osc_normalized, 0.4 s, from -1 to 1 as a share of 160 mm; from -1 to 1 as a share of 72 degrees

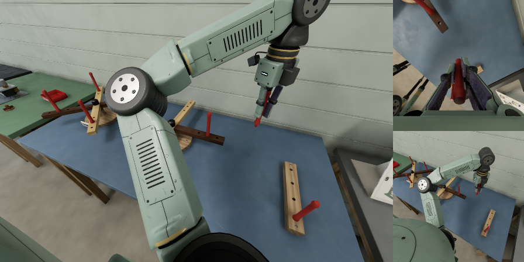R 644 -8 258, 0 0 -100, 82 -58 1, 11. Base. Head 23 42. Camera 233 33 504, 68 29 -67, 39 -92 0

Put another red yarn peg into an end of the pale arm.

[0.125, 0.588, -0.066, 0.000, 0.003, 0.122, 0.88, 0.000, 0.000, 0.000, 0.000, 0.000]
